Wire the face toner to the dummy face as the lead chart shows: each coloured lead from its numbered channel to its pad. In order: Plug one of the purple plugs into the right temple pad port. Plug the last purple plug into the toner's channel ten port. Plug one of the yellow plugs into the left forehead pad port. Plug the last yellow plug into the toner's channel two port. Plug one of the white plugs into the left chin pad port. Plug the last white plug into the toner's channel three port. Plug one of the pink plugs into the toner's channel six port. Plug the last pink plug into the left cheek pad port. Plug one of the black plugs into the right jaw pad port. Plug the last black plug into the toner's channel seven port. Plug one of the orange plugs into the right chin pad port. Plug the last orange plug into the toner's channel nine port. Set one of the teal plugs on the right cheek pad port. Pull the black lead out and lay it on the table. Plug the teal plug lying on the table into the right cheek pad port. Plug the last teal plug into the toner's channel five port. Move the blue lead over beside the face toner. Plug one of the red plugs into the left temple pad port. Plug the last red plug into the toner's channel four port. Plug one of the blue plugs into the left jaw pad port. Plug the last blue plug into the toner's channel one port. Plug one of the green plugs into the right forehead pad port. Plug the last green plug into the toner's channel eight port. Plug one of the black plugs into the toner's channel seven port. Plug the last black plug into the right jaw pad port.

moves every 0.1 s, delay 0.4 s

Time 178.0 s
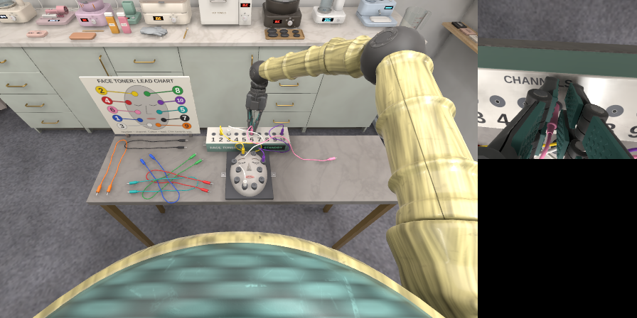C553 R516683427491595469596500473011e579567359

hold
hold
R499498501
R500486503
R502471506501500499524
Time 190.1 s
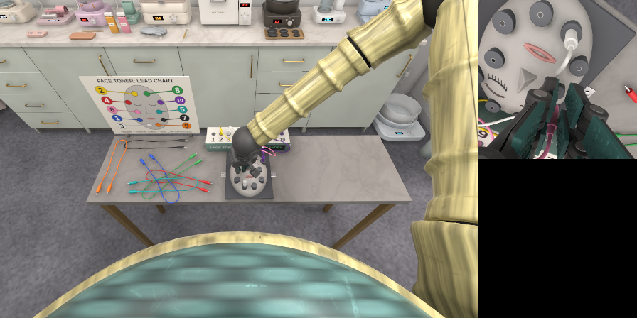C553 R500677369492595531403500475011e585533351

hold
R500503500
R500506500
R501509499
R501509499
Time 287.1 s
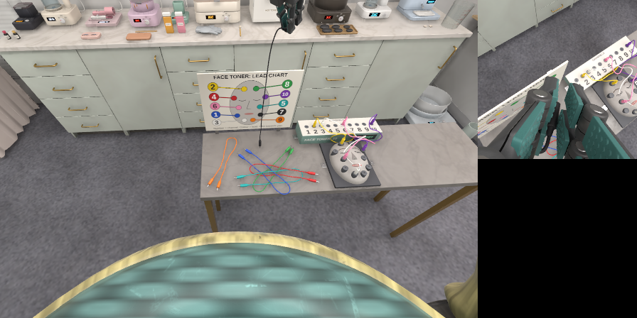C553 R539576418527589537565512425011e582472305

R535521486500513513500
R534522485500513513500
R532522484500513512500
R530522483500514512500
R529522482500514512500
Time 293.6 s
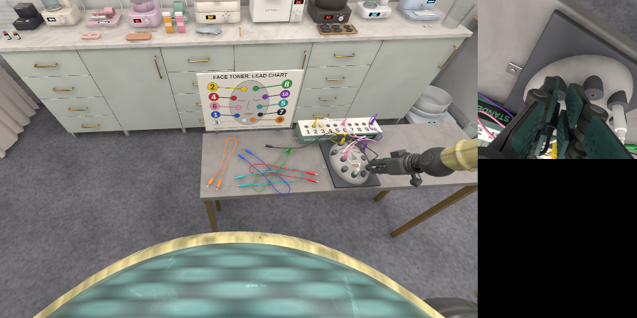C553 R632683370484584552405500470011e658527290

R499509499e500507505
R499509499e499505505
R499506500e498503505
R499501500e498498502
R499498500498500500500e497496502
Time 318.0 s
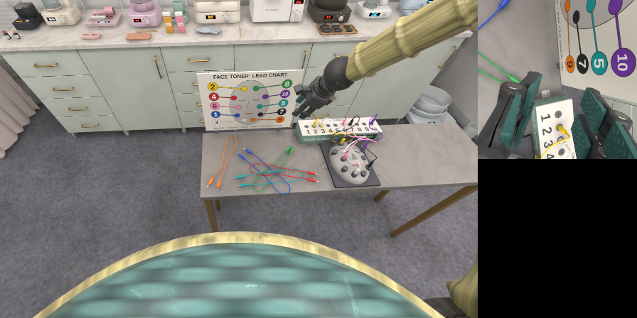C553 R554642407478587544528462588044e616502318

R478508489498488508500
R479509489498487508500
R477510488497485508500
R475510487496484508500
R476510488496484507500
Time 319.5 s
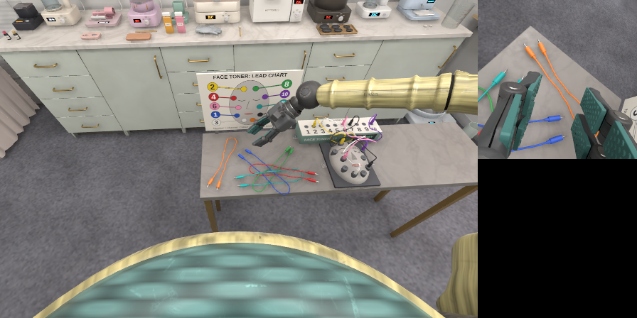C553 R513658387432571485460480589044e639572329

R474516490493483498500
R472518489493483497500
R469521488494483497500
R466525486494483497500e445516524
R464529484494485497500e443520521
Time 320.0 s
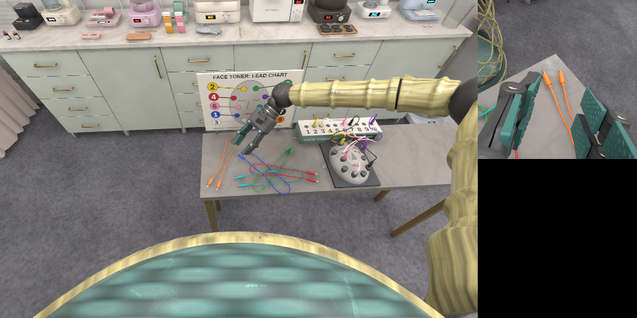C553 R501665382440567457435490575044e624581340

R463533483494488498500e446524516
R471528487495494501500e464525508
R485518493496501505500e492525498
R496511496497504506500e507519494
R499511495498504504500
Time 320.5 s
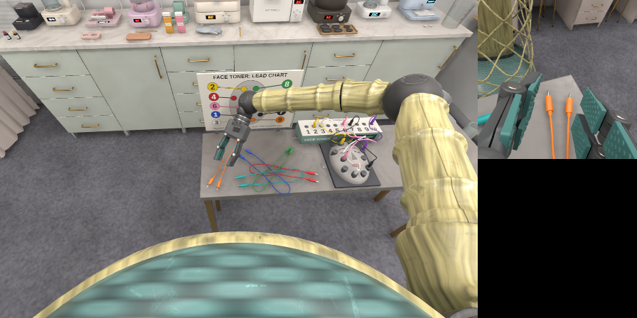C553 R484678376461562432414502552044e597591354

R498510495
R498505498
hold
R501500500
hold
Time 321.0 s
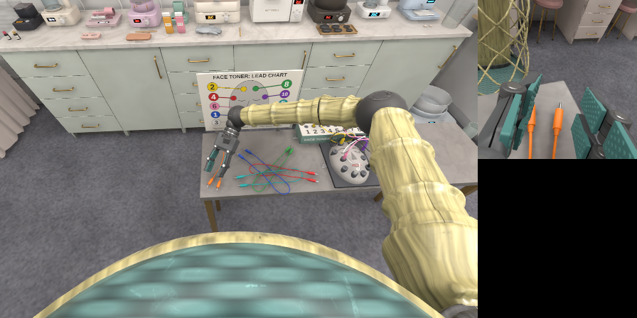C553 R475688371458555427413500550044e588602355

hold
hold
hold
hold
R494509498500499500482
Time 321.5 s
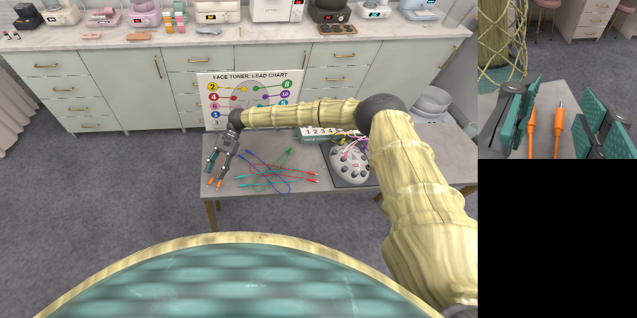C553 R476690371458554427414500550044e589603354

R489517497500497500500
R488517497500497500500
R492511499
R497506499
R500503499500500500500
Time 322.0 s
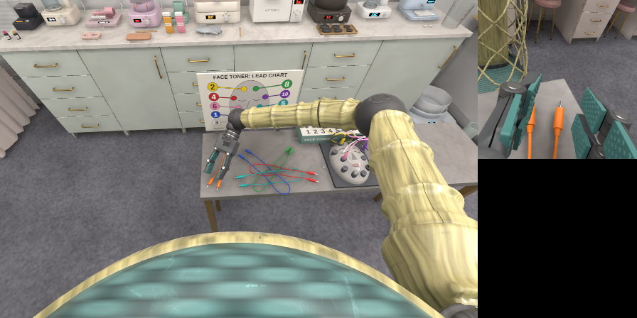C553 R475691371458555427413500550044e588604355

hold
R499500500500500500485
hold
hold
hold
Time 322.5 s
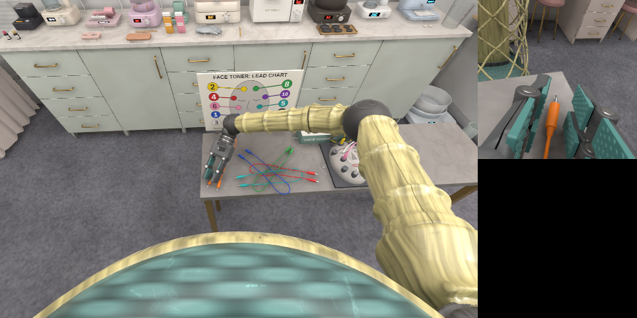C553 R471697370460554426412500547026e582609355

R500502500
R500506500
R500507499
R500506499
R500506499500500500494
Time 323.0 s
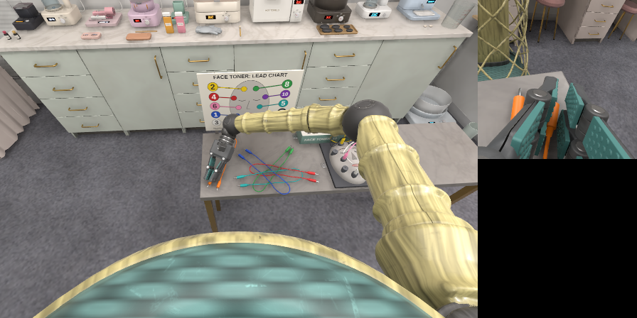C553 R471697370460554426412500547012e583609355

R500506499500500500494
R500506499500500499494
hold
hold
R500506499501500500500
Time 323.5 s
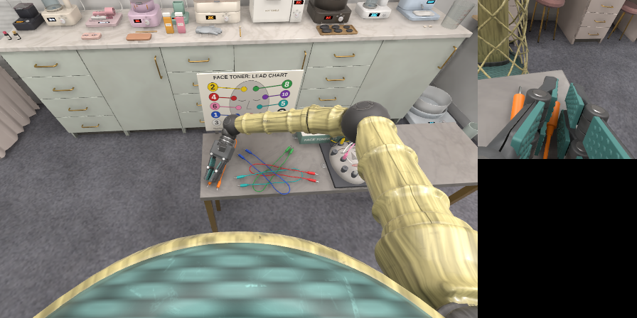C553 R471698370460554426412500547011e582610355

hold
hold
R501493502
R503479505
R506462508502501499500e512472504
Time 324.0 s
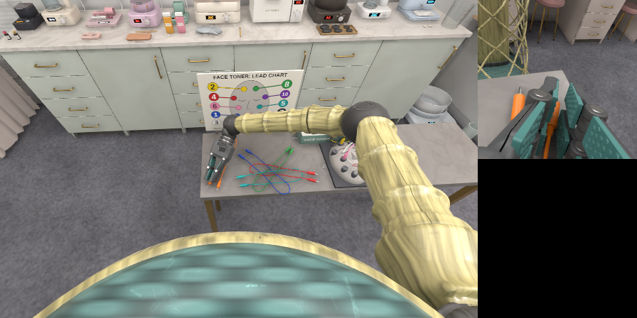C553 R471697370460554426412500547011e582610355

R509453507503502498500e518463503
R511449507505504497500e523458501
R512450506508506495500e527454498
R512451506510507493500e526446496
R512452505512508492500
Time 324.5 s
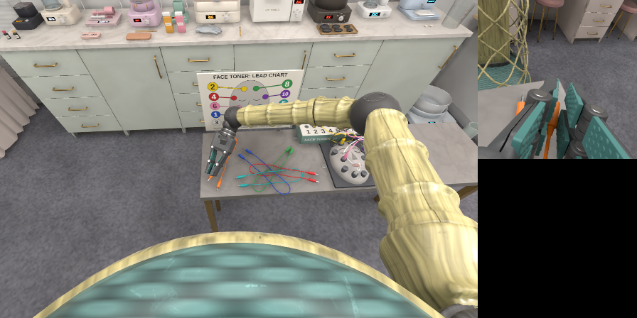C553 R474683373460557428413500549011e588599356

R511453505512509491500
R511454505512510491500
R512454505512510490500
R511454505511509489500e507438486
R510454506511509489500e500438485
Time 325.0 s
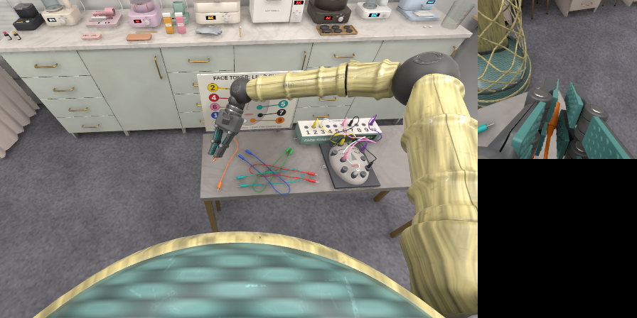C553 R480658376459575447421500561011e602571353

R509455507511509488500e496440484
R509455507510509488500e492441483
R509455507509509487500
R509455507509510487500
R509456508509510487500
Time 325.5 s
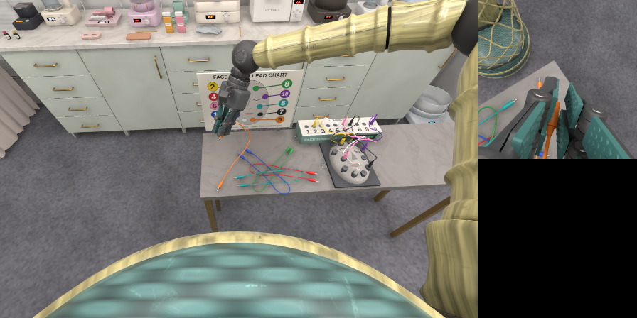C553 R487632379468591472434500575011e605537345

R508456508509509486500
R508456509508509486500
R508455510507509486500e474456478
R509454510507509485500
R510453509506508486500
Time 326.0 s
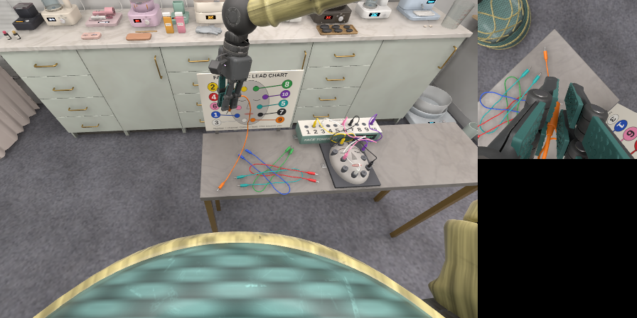C553 R492607383488599493449500586011e598509334

R510452510505507489500
R510455509503505492500
R509461508501503495500
R505470505
R501478502500500499500
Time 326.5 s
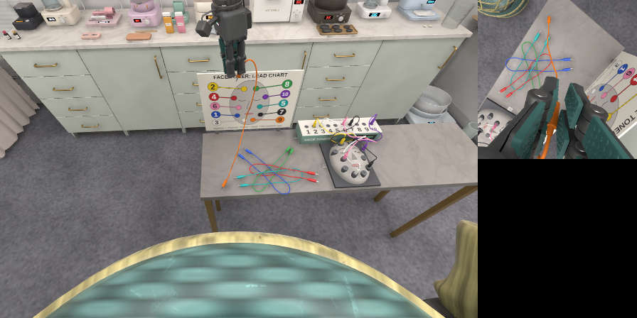C553 R498582388511599505464500593011e587488322

R500489500
hold
hold
hold
hold
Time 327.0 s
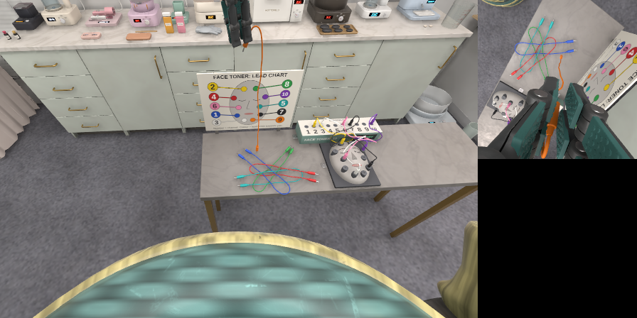C553 R500567390516599505466500594011e585484318

hold
hold
hold
hold
hold
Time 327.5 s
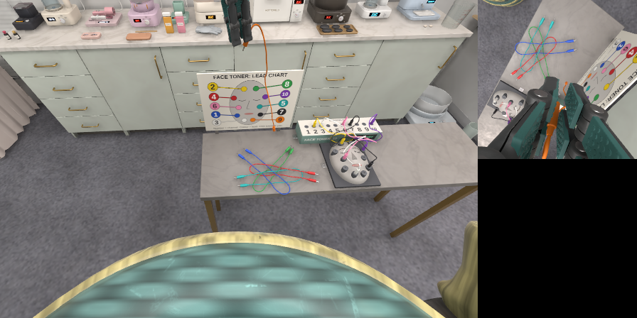C553 R500567390516599505466500594011e585484318

hold
R499499500
hold
hold
hold
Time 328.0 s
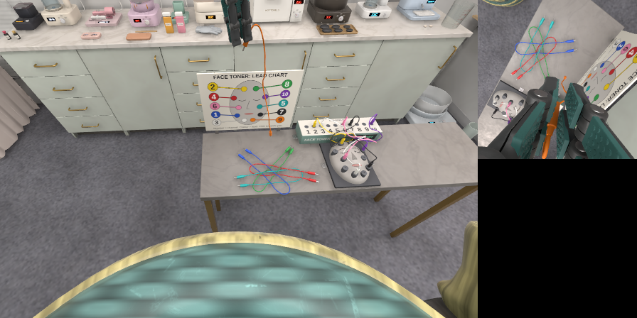C553 R500567390516599505466500594011e585484318

hold
hold
hold
hold
hold
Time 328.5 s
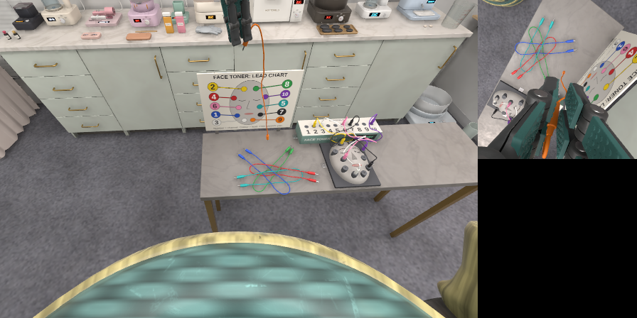C553 R500567390516599505466500594011e585484318

hold
hold
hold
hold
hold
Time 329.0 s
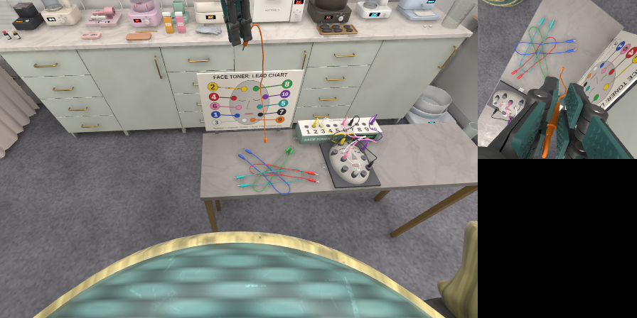C553 R500567390516599505466500594011e585484318

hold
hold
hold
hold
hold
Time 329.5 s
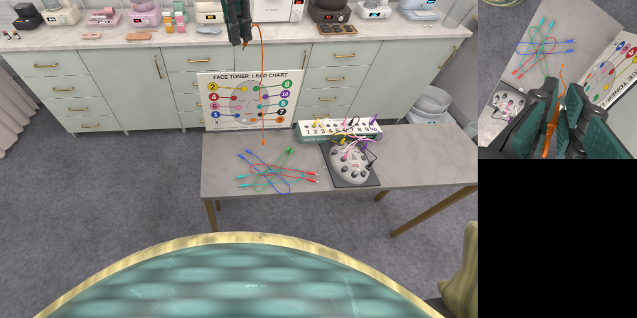C553 R500567390516599505466500594011e585484318

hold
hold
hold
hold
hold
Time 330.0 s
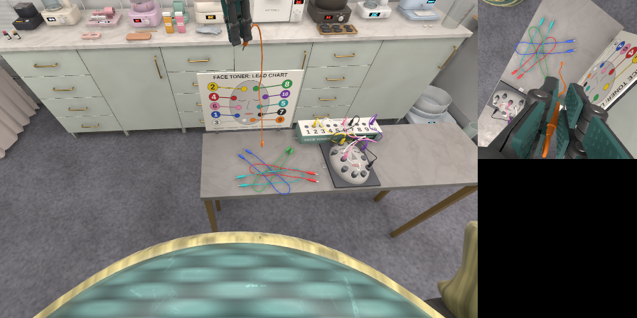C553 R500567390516599505466500594011e585484318

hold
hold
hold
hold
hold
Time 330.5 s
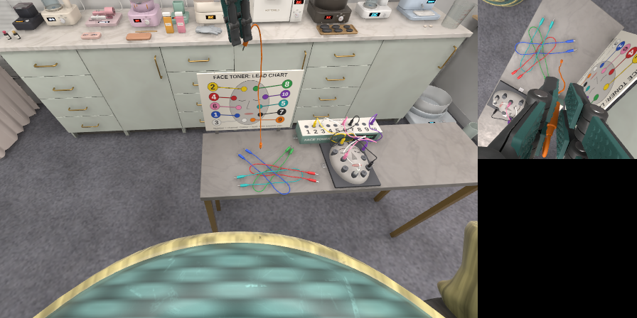C553 R500567390516599505466500594011e585484318

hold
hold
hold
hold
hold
